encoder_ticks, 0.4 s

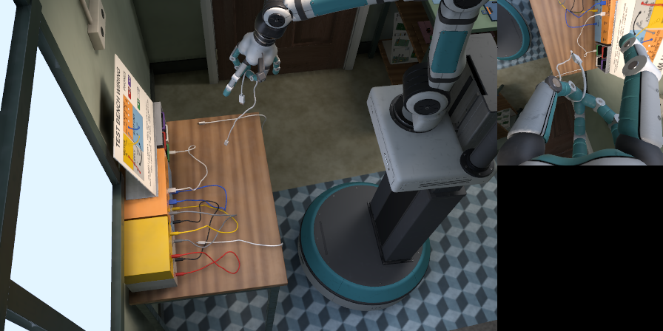R joints 14 -2 115 0 49 45, 541 -115 1308, 30 -7 -95, 48 -85 21, 0, tips 0 -7 133, 90 -29 145, 5 7 134, -6 7 134, -89 -29 145. Torso joints 848. Base. Camera 626 781 2360, -5 -49 -87, -99 11 0
2205,2022,3357,2053,2606,2560,0,0,-7,133,90,-29,145,5,7,134,-6,7,134,-89,-29,145,848,0,0,2048

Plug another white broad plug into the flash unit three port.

2204,2026,3353,2053,2606,2561,0,0,8,120,90,-29,145,-4,-6,122,4,-5,122,-89,-29,145,848,0,0,2048
